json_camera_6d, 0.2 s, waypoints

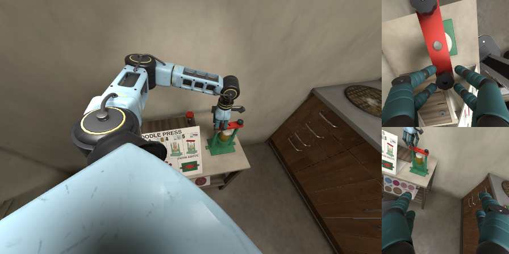R 524 224 214, -11 -32 94, 89 -46 -5, 112, tips 19 -66 131, 19 66 131, -19 66 131, -19 -66 131. L 139 -11 636, 0 58 81, -5 81 -58, 30, tips 19 23 131, 19 -23 131, -19 -23 131, -19 23 131. Base. Head 49 54. Camera 759, 0 -58 -81
{"right": {"position": [0.524, 0.224, 0.214], "rotation": [-0.446, -0.829, -0.339, 0.888, -0.457, -0.051], "gripper": 0.112, "thumb": [0.019, -0.066, 0.131], "index": [0.019, 0.066, 0.131], "middle": [-0.019, 0.066, 0.131], "ring": [-0.019, -0.066, 0.131]}, "left": {"position": [0.139, -0.011, 0.636], "rotation": [0.999, 0.045, -0.030, -0.054, 0.811, -0.582], "gripper": 0.030, "thumb": [0.019, 0.023, 0.131], "index": [0.019, -0.023, 0.131], "middle": [-0.019, -0.023, 0.131], "ring": [-0.019, 0.023, 0.131]}, "base": [0.000, 0.000, 0.000], "head": [0.849, 0.949]}

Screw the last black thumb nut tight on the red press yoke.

{"right": {"position": [0.524, 0.224, 0.214], "rotation": [-0.445, -0.829, -0.340, 0.888, -0.456, -0.051], "gripper": 0.112, "thumb": [0.019, -0.066, 0.131], "index": [0.019, 0.066, 0.131], "middle": [-0.019, 0.066, 0.131], "ring": [-0.019, -0.066, 0.131]}, "left": {"position": [0.139, -0.012, 0.636], "rotation": [0.844, -0.434, 0.315, 0.536, 0.685, -0.493], "gripper": 0.030, "thumb": [0.019, 0.023, 0.131], "index": [0.019, -0.023, 0.131], "middle": [-0.019, -0.023, 0.131], "ring": [-0.019, 0.023, 0.131]}, "base": [0.000, 0.000, 0.000], "head": [0.847, 0.949]}
